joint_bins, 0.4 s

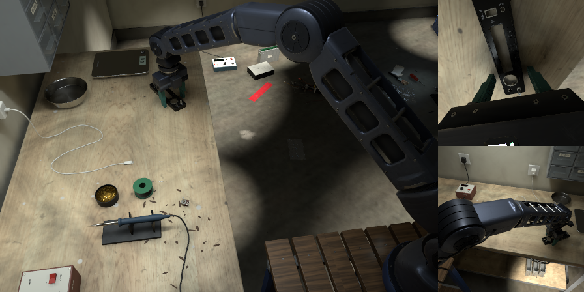R joints -33 55 10 65 -10 61 13, 865 489 17, 0 0 -100, 51 -86 0, 68. Camera -109 461 823, 67 -9 -74, -14 -99 0

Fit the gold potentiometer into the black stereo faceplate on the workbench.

128 116 129 121 130 147 127 158
